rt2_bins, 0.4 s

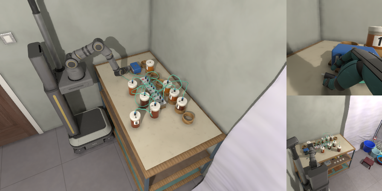R 542 35 31, 16 73 -67, 98 -4 19, 15, tips 13 20 105, 13 58 106, 5 36 63. Base. Camera 58 -1353 1187, 30 61 -73, 90 -43 0

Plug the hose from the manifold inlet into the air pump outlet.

0 120 128 123 130 144 147 209 128 128 128 128 128 128 128 128 128 128 128 128
